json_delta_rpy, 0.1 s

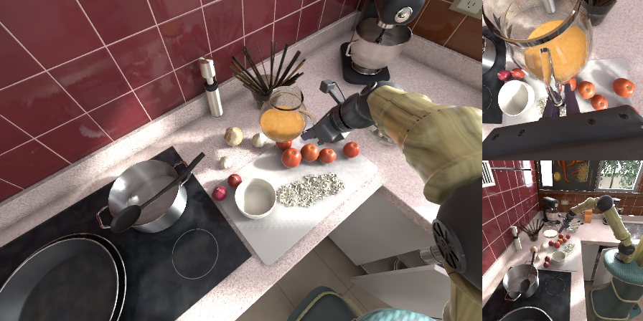R 589 -223 1097, 51 10 -85, 11 -99 -4, 11. Camera 392 148 1602, 43 -29 -85, -64 -77 -6

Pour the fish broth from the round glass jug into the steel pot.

{"arm": {"position": {"x": 6.7, "y": 23.5, "z": 1.9}, "rotation": {"roll": 0.6, "pitch": 0.1, "yaw": 0.5}, "grip": 0.00}}
